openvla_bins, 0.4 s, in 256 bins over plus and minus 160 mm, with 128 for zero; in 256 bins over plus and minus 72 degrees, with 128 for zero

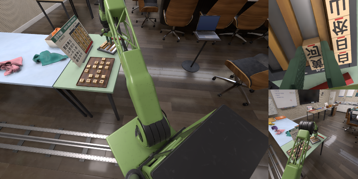R -264 -499 1127, 0 57 82, -90 -35 25, 27. Base. Camera 669, 0 -57 -82

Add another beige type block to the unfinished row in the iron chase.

129 130 133 128 128 128 51 128 128 128
